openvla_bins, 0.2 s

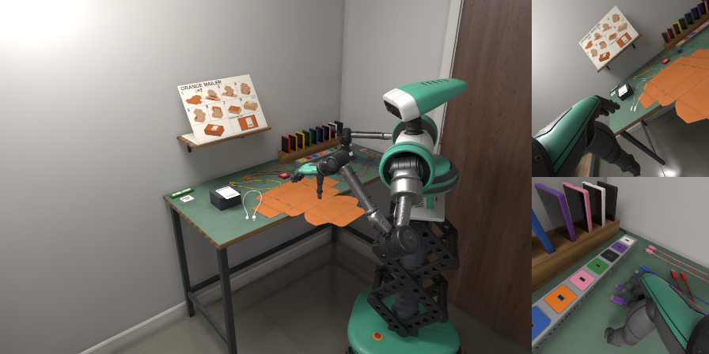R 444 -123 2340, -36 77 53, 63 -22 74, 48, tips 16 4 123, 15 89 124, 6 44 74, -10 40 67, -21 39 60. L 162 38 1427, -13 79 60, 61 54 -58, 96, tips 15 12 123, 21 -106 124, 4 -106 125, -13 -107 122, -28 -104 102. Base. Camera 1763, -4 -91 -42

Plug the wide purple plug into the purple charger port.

127 133 131 128 128 128 126 128 128 128 128 128 128 128 128 128 128 128 128 128 128 128 128 128 128 128 128 128 255 128 128 128 128 128 128 128 128 128 128 128 128 128 128 128 128 128 128
